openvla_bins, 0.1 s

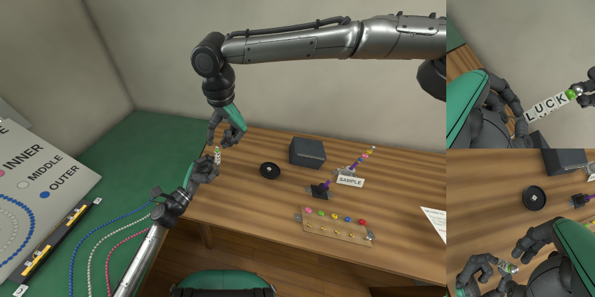R -15 -18 424, -39 75 53, 83 4 55, 29, tips 15 25 124, 23 69 126, 6 69 125, -10 40 66, -21 39 59. L -12 50 492, 95 -32 4, 26 69 -67, 0, tips 18 -37 106, 19 -55 108, 7 -44 66, -10 -42 58, -21 -41 53. Base. Head 0 38. Camera 1282, 0 -69 -72

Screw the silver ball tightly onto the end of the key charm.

127 128 128 127 101 99 77 128 128 128 128 128 128 128 128 128 128 128 128 128 128 128 128 128 128 128 128 128 0 128 128 128 128 128 128 128 128 128 128 128 128 128 128 128 128 128 128 128 128
